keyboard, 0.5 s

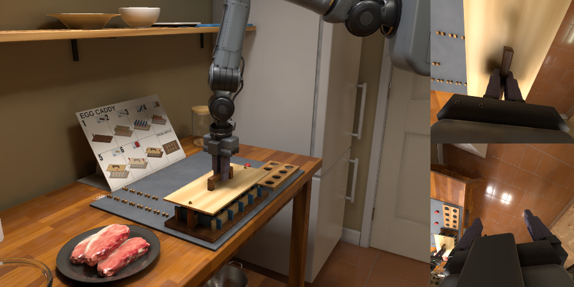R 700 116 1446, 0 100 0, 100 0 -6, 94. L 14 433 1050, 0 100 0, 84 0 -55, 15. Base. Camera 559, 0 30 95, 100 1 0

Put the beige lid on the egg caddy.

L> f8 s1 z15
